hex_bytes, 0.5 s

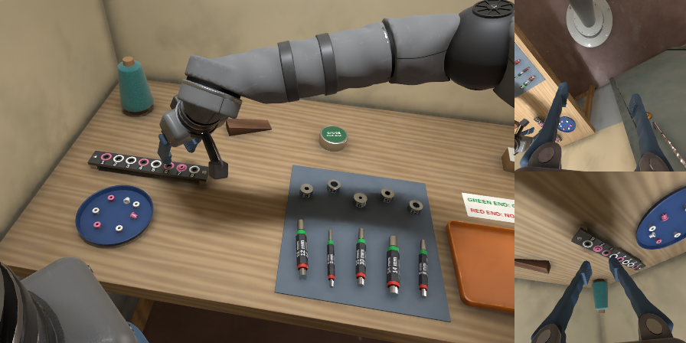R -132 509 551, -34 84 42, -78 0 -63, 37. L -84 287 32, 0 100 0, -74 0 -67, 124. Camera 576, 3 72 70, 100 -4 0

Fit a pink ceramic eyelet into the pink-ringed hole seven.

70E801685800800800AA3800800800800800800000
